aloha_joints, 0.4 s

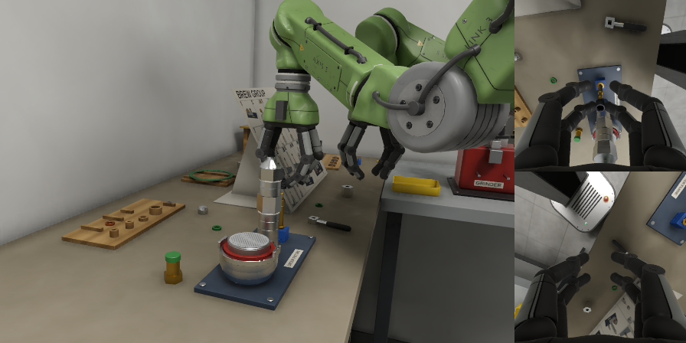R joints -36 -56 67 103 117 151 108, 261 -67 120, 0 0 -100, 71 71 0, 31, tips 18 -23 146, 18 24 147, -18 24 147, -18 -24 147. L joints -23 -37 63 91 106 162 138, 351 89 119, 0 2 -100, -99 -15 -1, 25, tips 19 21 147, 18 -20 147, -18 -13 146, -18 14 147. Torso joints 796. Base. Camera -9 682 287, 57 -79 -22, -81 -59 3
[-0.399, -0.646, 1.102, 1.592, 1.850, 2.832, 2.407, 0.20, 0.019, 0.021, 0.147, 0.018, -0.020, 0.147, -0.018, -0.013, 0.146, -0.018, 0.014, 0.147, -0.628, -0.973, 1.169, 1.798, 2.042, 2.643, 1.885, 0.25, 0.018, -0.023, 0.146, 0.018, 0.024, 0.147, -0.018, 0.024, 0.147, -0.018, -0.024, 0.147, 0.796, 0.000, 0.000, 0.000]

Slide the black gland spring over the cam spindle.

[-0.400, -0.648, 1.079, 1.579, 1.967, 2.703, 2.526, 0.20, 0.019, 0.021, 0.147, 0.018, -0.020, 0.147, -0.018, -0.006, 0.144, -0.018, 0.007, 0.144, -0.628, -0.971, 1.164, 1.799, 2.044, 2.640, 1.887, 0.25, 0.018, -0.024, 0.146, 0.018, 0.024, 0.147, -0.018, 0.023, 0.147, -0.018, -0.024, 0.147, 0.797, 0.000, 0.000, 0.000]
